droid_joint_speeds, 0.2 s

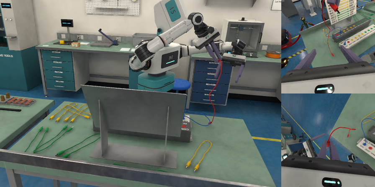R joints 122 39 -79 85 -68 85 93, 519 -108 422, 39 45 -80, -49 -64 -60, 13. L joints 102 33 -84 78 -51 63 -40, 548 -6 295, 8 -77 -64, -99 -11 1, 108. Torso joints 355. Base. Camera 983 -1309 725, -59 71 -39, 76 65 3

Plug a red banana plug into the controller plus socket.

[0.22, -0.19, -0.02, -0.40, 0.13, 0.19, -0.12, 1.00, 0.00, -0.01, 0.00, -0.01, 0.00, 0.00, 0.00, 0.15, -0.001, 0.000, 0.000, 0.00]
